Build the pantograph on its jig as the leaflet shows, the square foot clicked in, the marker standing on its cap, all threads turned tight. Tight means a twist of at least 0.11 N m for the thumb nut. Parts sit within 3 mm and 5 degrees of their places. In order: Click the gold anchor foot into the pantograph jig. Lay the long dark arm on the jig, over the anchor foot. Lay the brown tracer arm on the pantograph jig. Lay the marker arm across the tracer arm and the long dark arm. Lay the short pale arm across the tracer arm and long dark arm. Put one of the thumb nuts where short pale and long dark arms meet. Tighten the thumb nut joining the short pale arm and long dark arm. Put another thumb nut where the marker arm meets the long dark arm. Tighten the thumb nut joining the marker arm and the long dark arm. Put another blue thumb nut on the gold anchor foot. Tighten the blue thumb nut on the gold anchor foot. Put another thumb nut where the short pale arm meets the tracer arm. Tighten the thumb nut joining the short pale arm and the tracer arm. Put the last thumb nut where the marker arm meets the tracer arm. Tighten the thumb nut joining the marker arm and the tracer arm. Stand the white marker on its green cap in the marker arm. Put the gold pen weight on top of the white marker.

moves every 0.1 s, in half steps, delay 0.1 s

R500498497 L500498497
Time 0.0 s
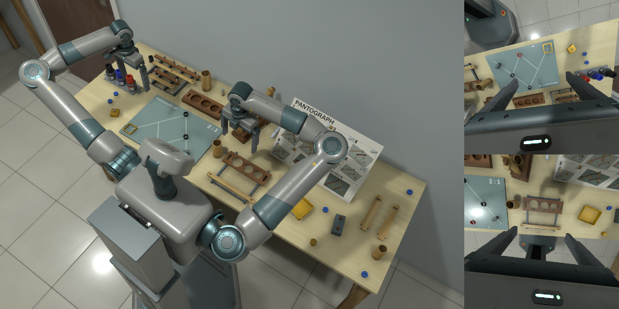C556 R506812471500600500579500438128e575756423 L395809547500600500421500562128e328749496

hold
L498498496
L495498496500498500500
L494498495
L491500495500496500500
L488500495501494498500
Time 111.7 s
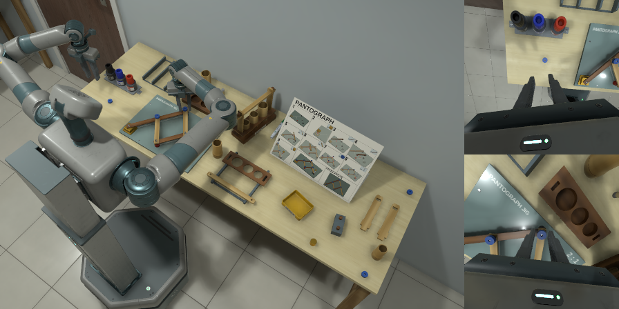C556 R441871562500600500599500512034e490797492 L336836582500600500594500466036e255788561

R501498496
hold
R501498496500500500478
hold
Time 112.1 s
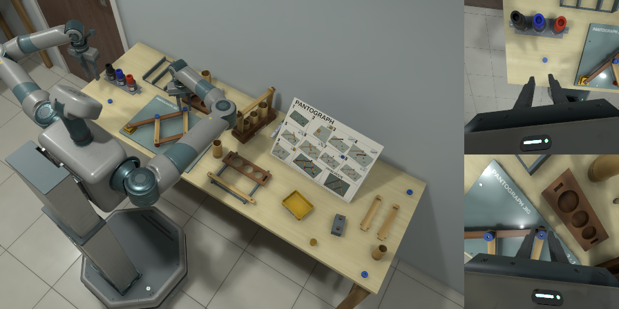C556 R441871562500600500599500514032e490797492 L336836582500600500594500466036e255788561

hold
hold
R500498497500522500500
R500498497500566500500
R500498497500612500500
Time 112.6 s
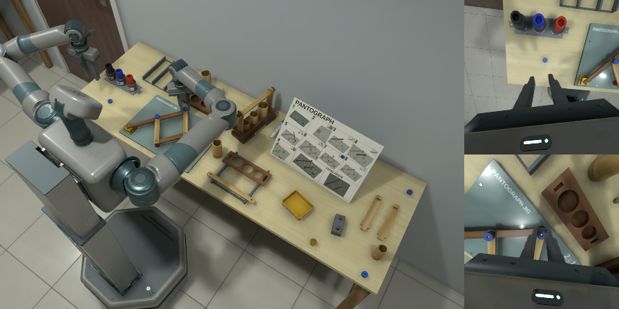C556 R441871562500600499600500509024e490797492 L336836582500600500594500466036e255788561

R500498497500640500500
R500498497500652500500
R500498497500656500500
R500498497500656500500
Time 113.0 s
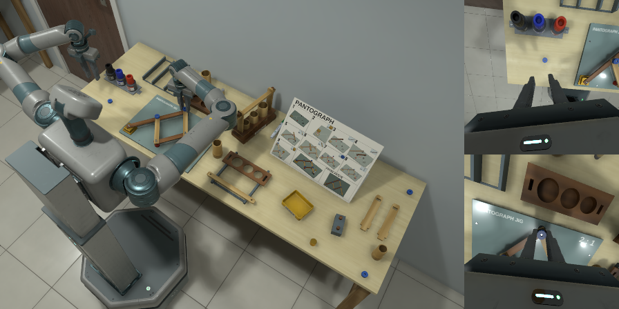C556 R441871562500600499580500440024e490798492 L336836582500600500594500466036e255788561

R500498497500656500500
R500498497500656500500
R500498497500658500500
R500498497500658500500
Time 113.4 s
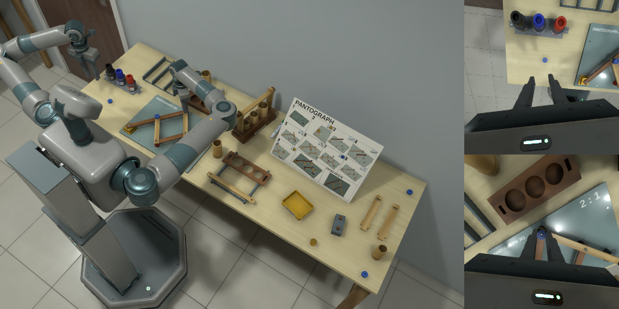C556 R441871562500600499508499400024e490799492 L336836582500600500594500466036e255788561

R500498497500658500500
R500498497500656500500
R500498497502656501500
R498498499502656501500
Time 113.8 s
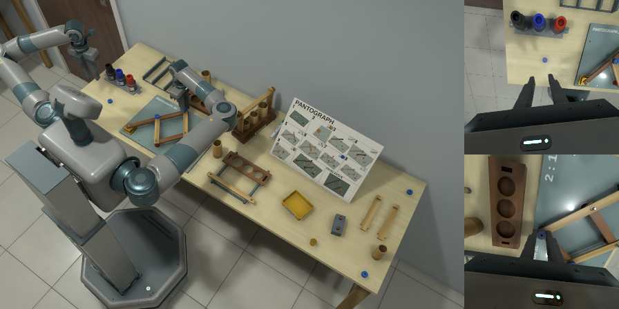C556 R441872562500600500430500429024e490800492 L336836582500600500594500466036e255788561

R500498497500658500500
R500498497500658500500
R500498497500658500500
R501498498500656500500
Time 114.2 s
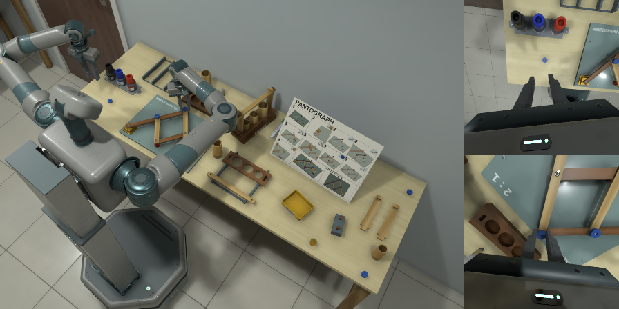C556 R441872562500600500400500506024e490801492 L336836582500600500594500466036e255788561

R501498498500648500500
R501498498500632500500
R500498497500608500500
R500498497500580500500
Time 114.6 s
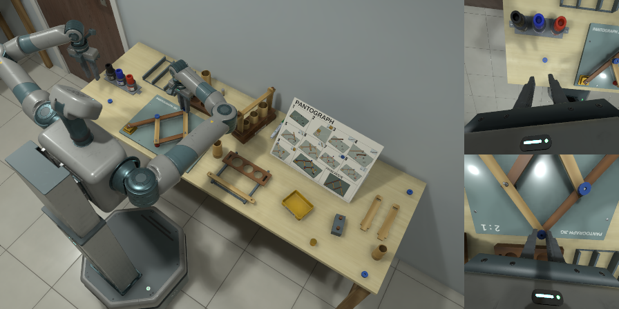C556 R441872562500600500434500575024e490803492 L336836582500600500594500466036e255788561

R500498497500552500511
hold
hold
hold
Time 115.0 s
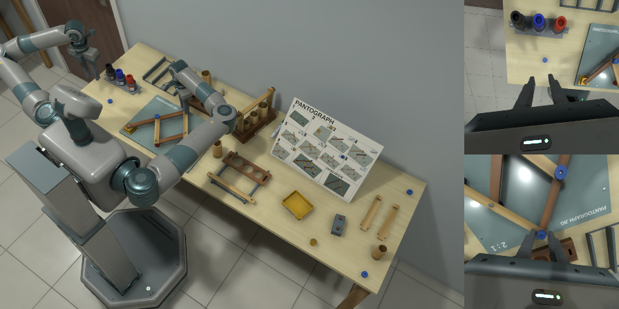C556 R441872562500600500458500591035e490803492 L336836582500600500594500466036e255788561

R501498498502476501500
R501498498502430501500
R501498498502386501500
R500498497501360498500
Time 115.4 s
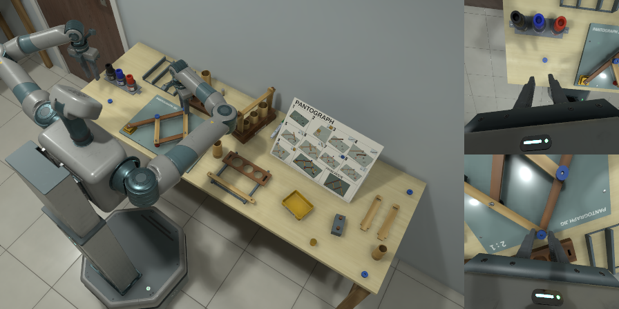C556 R441872562500600500442500582035e490803492 L336836582500600500594500466036e255788561

R500498497501350498500
R498498496500346500500
R500498497500344500500
R500498497500344500500
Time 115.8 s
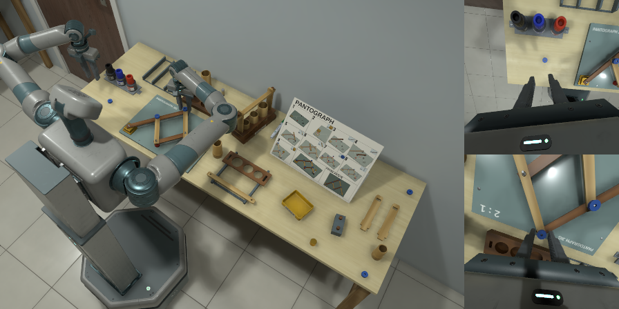C556 R441872562500600500401500514035e490801492 L336836582500600500594500466036e255788561

R500498497500344500500
R500498497500346500500
R500498497500346500500
R500496497500346500500
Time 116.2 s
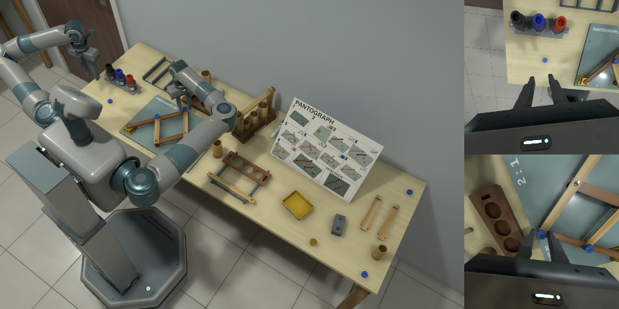C556 R441872562500600500424500436035e490800492 L336836582500600500594500466036e255788561

R500496497500344500500
R500498497500344500500
R500498497500344500500
R500498497500346500500
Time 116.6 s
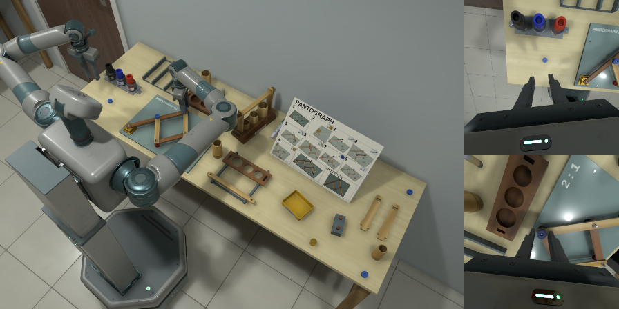C556 R441872562500600500498500400035e490799492 L336836582500600500594500466036e255788561

R501498498500346500500
R501498498500346500500
R501498498500344500500
R500498497500344500500
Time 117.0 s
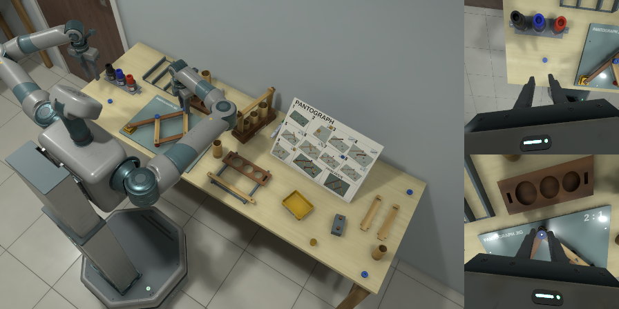C556 R441872562500600500573500431035e490798492 L336836582500600500594500466036e255788561

R500498497500344500500
R500498497500346500500
R501498498500370500500
R503498497500416500500
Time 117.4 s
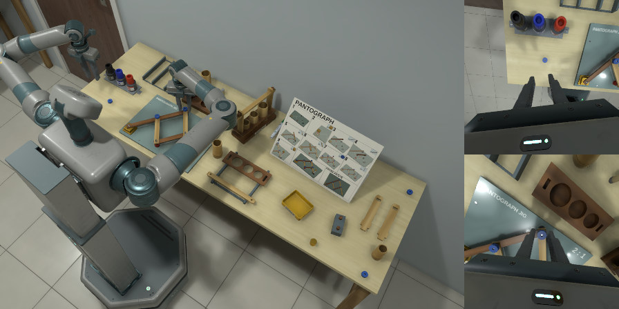C556 R441872562500600500600500509035e490797492 L336836582500600500594500466036e255788561

R501498496500458500500
hold
R500498497
hold
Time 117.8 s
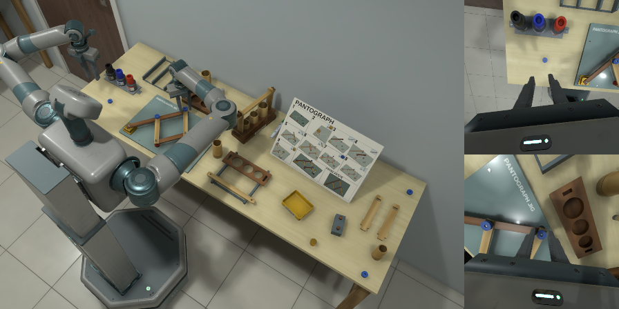C556 R441872562500600500594500535035e490797492 L336836582500600500594500466036e255788561

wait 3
R501498496
hold
hold
R501498496
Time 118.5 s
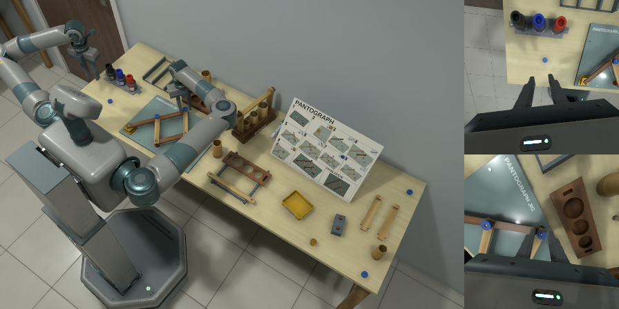C556 R442872562500600500594500535035e490797492 L336836582500600500594500466036e255788561

hold
hold
R500498497500500500478
hold
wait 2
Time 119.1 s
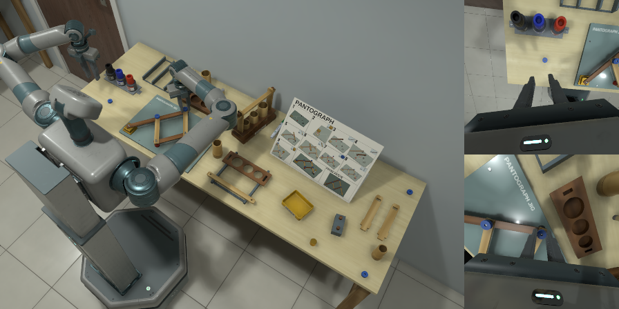C556 R442872562500600500594500535023e490797492 L336836582500600500594500466036e255788561

R501498498500526500500
R501498498500570500500
R500498497500614500500
R500498497501642498500
R501498498501652498500
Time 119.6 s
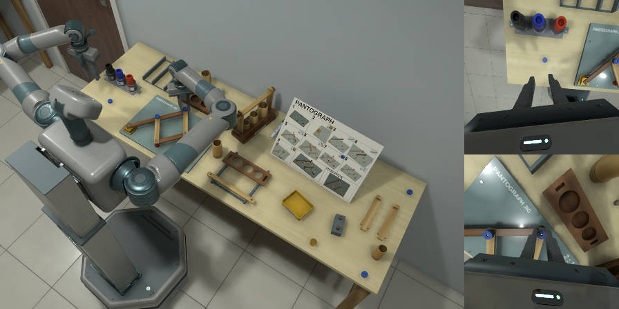C556 R441872562500600499600500498023e490798492 L336836582500600500594500466036e255788561

R501498498500656500500
R501498498500658500500
R503498497500658500500
R503498497500658500500
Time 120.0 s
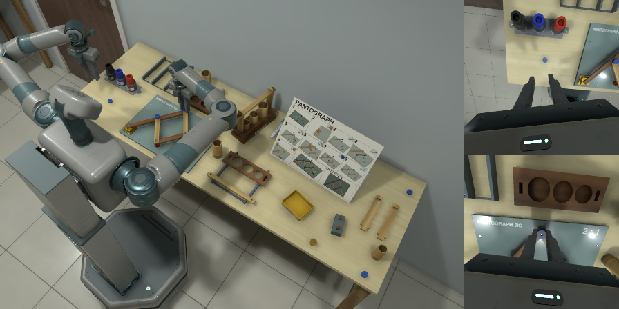C556 R441872562500600499565499424023e490799492 L335836582500600500594500466036e255788561

R503498497500656500500
R503498497500656500500
R503498497500658500500
R503498497500658500500
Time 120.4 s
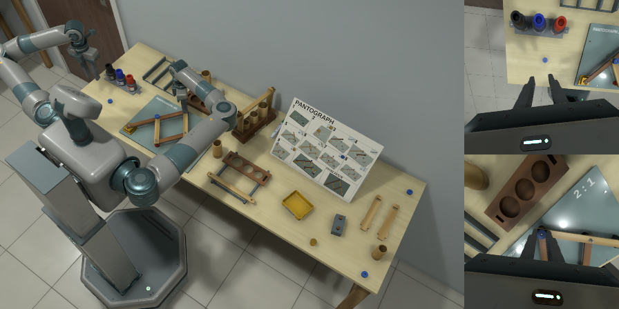C556 R441872562500600500486500401023e490800492 L335836582500600500594500466036e255788561

R503498497500658500500
R503498497500656500500
R501498496500656500500
R501498496500658500500
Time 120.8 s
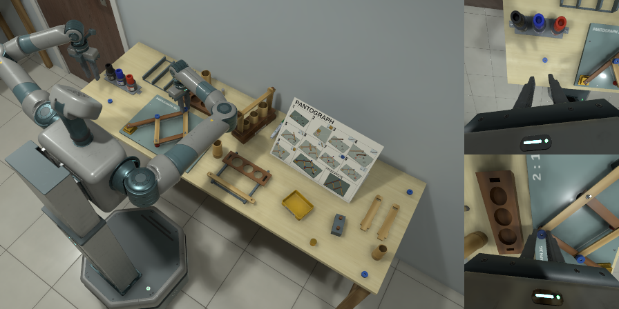C556 R441872562499600500416500446023e491801492 L336836582500600500594500466036e255788561

R501498496500658500500
R501498496500658500500
R501498496499656502500
R501498496499656502500
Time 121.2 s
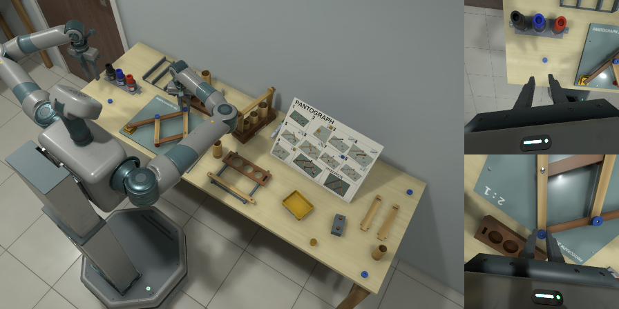C556 R442872562500600501404499528023e491802491 L336836582500600500594500466036e255788561

R500498497499648502500
R500498497498634499500
R500498497498608499500e492502506
R500498497500580500500
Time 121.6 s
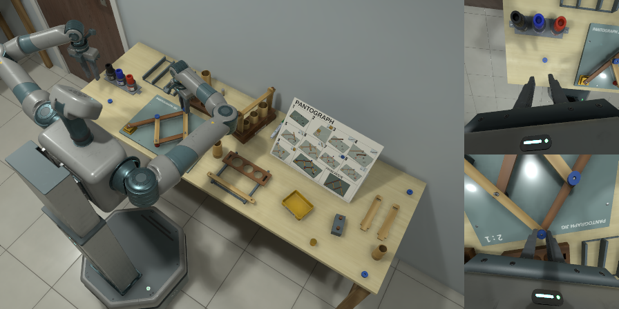C556 R442872562500600501452500588023e490804491 L336836582500600500594500466036e255788561

R500498497500550500511
R500498497500526500500
hold
R500498497500504500500
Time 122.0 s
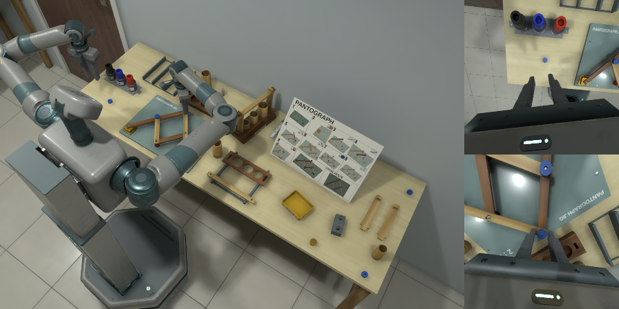C556 R442872562500600500479500598034e490804492 L336836582500600500594500466036e255788561

R500498497500476500500
R500498497500432500500
R501498498500388500500
R501498498502362501500
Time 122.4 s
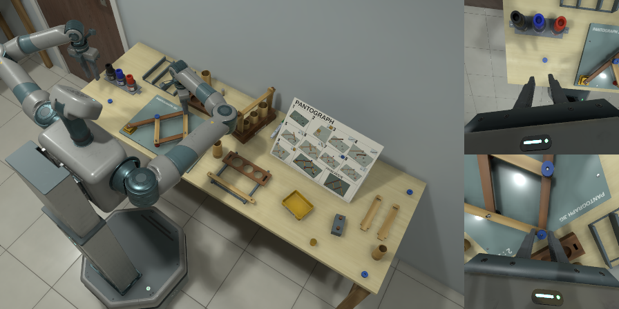C556 R441872562500600500462500593034e490803492 L336836582500600500594500466036e255788561

R500498497502352501500
R500498497502348501500
R500498497500346500500
R500498497500346500500
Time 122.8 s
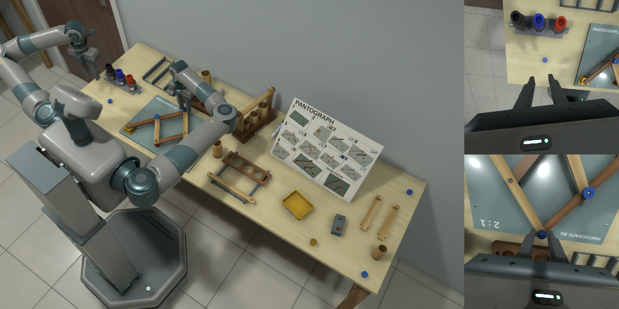C556 R442872562500600500407500538034e491802492 L336836582500600500594500466036e255788561

R500498497500348500500
R500498497500348500500
R500498497502348501500
R500496497502346501500
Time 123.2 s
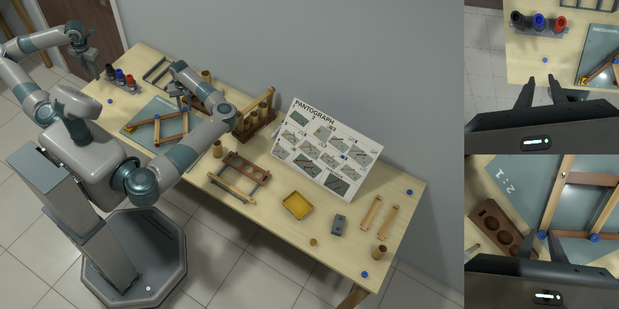C556 R441872562500600500410500457034e490800492 L336836582500600500594500466036e255788561

R500496497502346501500
R500496497500346500500
R500498497500348500500
R500498497500348500500
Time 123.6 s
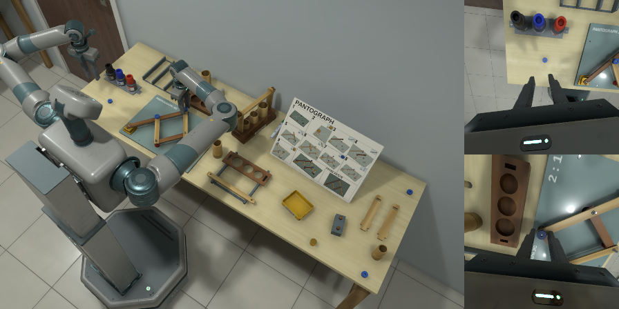C556 R441872562499600500472500404034e490799492 L336836582500600500594500466036e255788561

R503500497500348500500
R503498497500346500500
R501498498500346500500
R500498497500346500500
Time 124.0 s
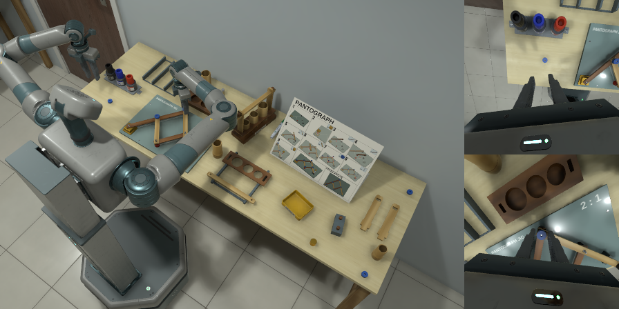C556 R442872562500600499552499414034e490798492 L336836582500600500594500466036e255788561

R500498497500348500500
R500498497500372500500
R500498497502416501500
hold
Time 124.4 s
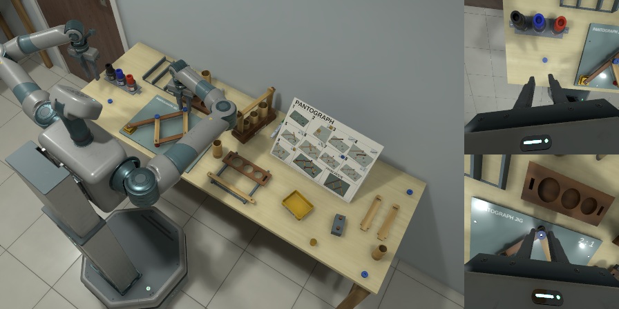C556 R442872562500600499597499475034e490798492 L336836582500600500594500466036e255788561

hold
hold
hold
R501498498500500500478
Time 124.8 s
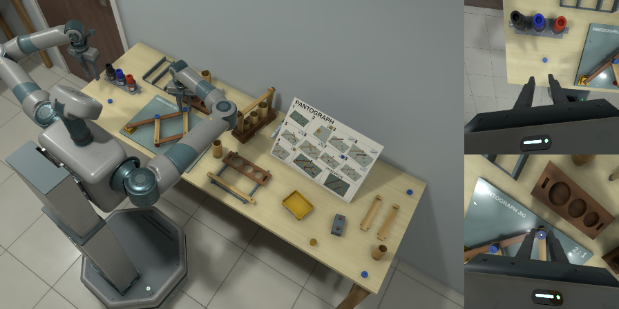C556 R441872562500600500599500486034e490798492 L336836582500600500594500466036e255788561

hold
hold
hold
R500498497500508500500
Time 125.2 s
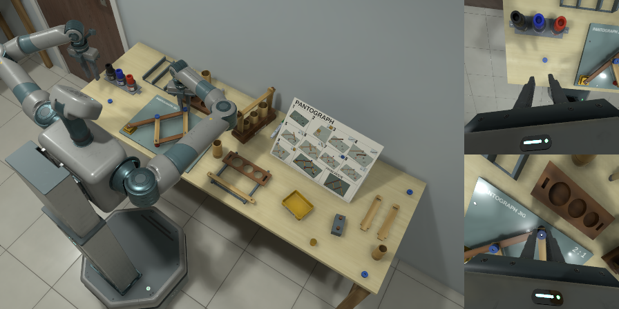C556 R442872562500600500599500486023e490798492 L336836582500600500594500466036e255788561

R500498497500548500500
R500498497500594500500
R500498497500632500500
R500498497500648500500
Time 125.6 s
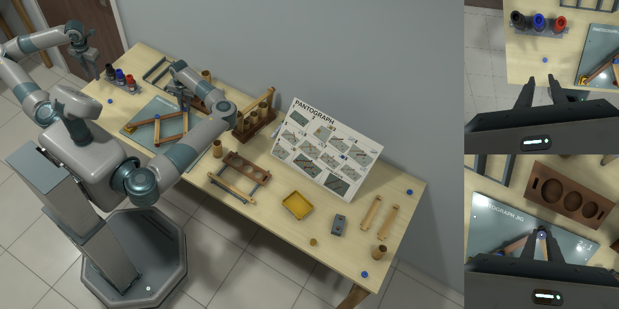C556 R442872562500600499587500450023e490798492 L336836582500600500594500466036e255788561

R500498497501654498500
R500498497501656498500
R500498497501656498500
R500498497500656500500
